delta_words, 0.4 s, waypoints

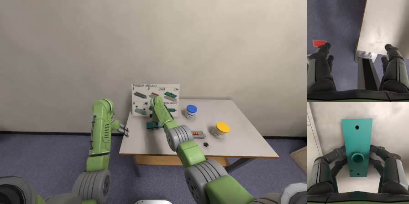R 23 726 520, 0 100 0, 11 0 -99, 52, tips 18 -34 146, 18 34 147, -18 34 147, -18 -34 146. L -243 604 353, 0 100 0, 99 0 14, 126, tips 18 74 147, 18 -74 147, -18 -74 147, -18 74 147. Base. Camera 743, 0 67 74, 100 0 0

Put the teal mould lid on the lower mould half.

R up 5 close 17t500525493i500467489m500466488r500535488 L right 0 tipaway 0 B500500500
